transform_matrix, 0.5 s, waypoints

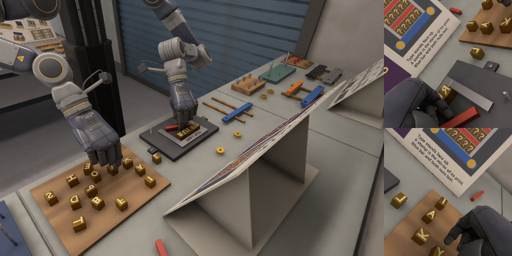R 424 -257 903, 0 1 -100, 100 8 0, 15, tips 15 26 124, 15 68 126, 7 44 74, -10 40 66, -21 39 60. L 417 -4 884, 0 0 -100, -90 44 0, 9, tips 15 -30 124, 15 -64 126, 7 -43 70, -10 -40 62, -21 -39 57. Base. Camera 826 -433 1305, -51 63 -59, 75 66 5
right matrix: -0.076 0.997 0.001 0.424 0.997 0.076 0.008 -0.257 0.008 0.002 -1.000 0.903; gripper: 0.015; thumb: 0.015 0.026 0.124; index: 0.015 0.068 0.126; middle: 0.007 0.044 0.074; ring: -0.010 0.040 0.066; little: -0.021 0.039 0.060
left matrix: -0.439 -0.898 0.000 0.417 -0.898 0.439 0.002 -0.004 -0.002 0.001 -1.000 0.884; gripper: 0.009; thumb: 0.015 -0.030 0.124; index: 0.015 -0.064 0.126; middle: 0.007 -0.043 0.070; ring: -0.010 -0.040 0.062; little: -0.021 -0.039 0.057
base: 0.000 0.000 0.000

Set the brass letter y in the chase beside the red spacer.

right matrix: -0.076 0.997 0.001 0.424 0.997 0.076 0.007 -0.257 0.007 0.002 -1.000 0.903; index: 0.015 0.067 0.125; little: -0.021 0.039 0.059
left matrix: -0.892 -0.452 0.002 0.400 -0.452 0.892 0.005 -0.004 -0.005 0.004 -1.000 0.905; thumb: 0.015 -0.031 0.124; index: 0.016 -0.064 0.125; middle: 0.007 -0.044 0.074; ring: -0.010 -0.040 0.066; little: -0.021 -0.039 0.059
